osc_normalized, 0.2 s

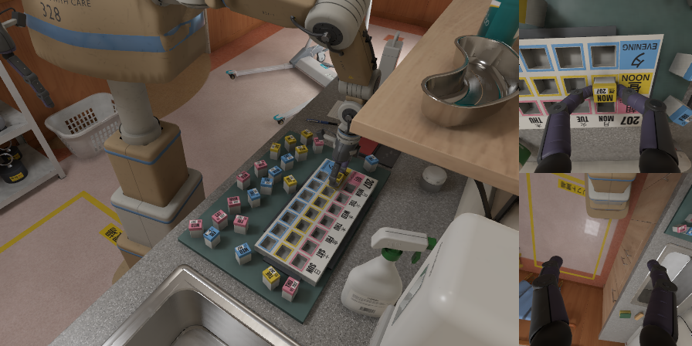R 283 -12 1274, 0 0 -100, 0 100 0, 126, tips 0 -74 146, 0 74 147. L -37 639 962, 0 0 -100, -97 23 0, 28, tips 0 22 146, 0 -23 146. Base. Camera 671 660 1640, -67 -25 -70, -35 94 1

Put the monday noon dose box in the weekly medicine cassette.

[0.000, 0.000, 0.000, 0.000, 0.000, 0.000, -1.00, 0.000, 0.000, 0.000, 0.000, 0.000, 0.000, 0.007, 0.002, 0.007, 0.000, 0.000, 0.000, 0.50, 0.000, 0.035, 0.007, 0.000, -0.045, 0.007, 0.000, 0.000, 0.000]
